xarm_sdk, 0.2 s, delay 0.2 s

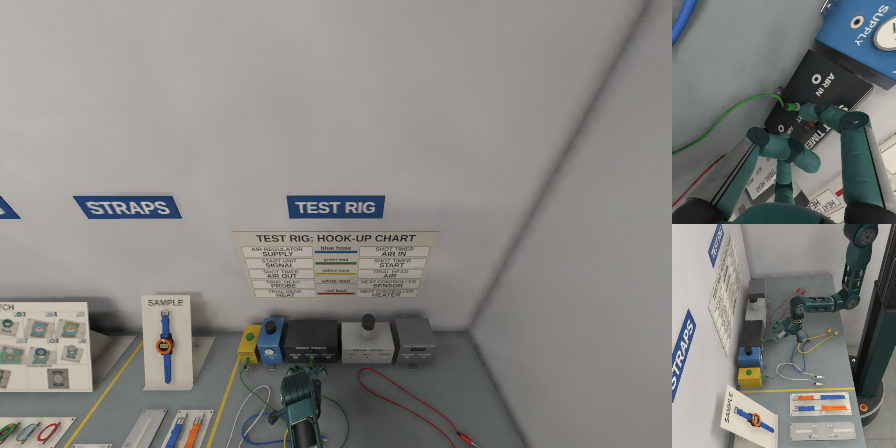R 448 84 878, 72 0 -70, 70 0 72, 39, tips 0 29 106, 25 15 150, -22 13 150. Base. Head 0 33. Camera 116 -1 1668, 84 0 -55, 0 -100 0
arm.set_servo_cartesian([447.5, 84.4, 878.2, 134.1, 0.0, 90.2])
arm.set_gripper_position(227)
arm.move_thumb(0.0, 29.4, 106.4)
arm.move_index(25.5, 14.7, 150.3)
arm.move_middle(-21.9, 12.7, 150.0)
base.move(0.0, 0.0, 0.0)
head.move(0.0, 33.2)

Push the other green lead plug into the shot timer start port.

arm.set_servo_cartesian([448.8, 85.5, 878.1, 134.2, 0.1, 90.2])
arm.set_gripper_position(167)
arm.move_thumb(0.0, 13.5, 120.4)
arm.move_index(19.8, 11.6, 143.0)
arm.move_middle(-20.3, 11.3, 143.1)
base.move(-0.2, 0.0, 0.0)
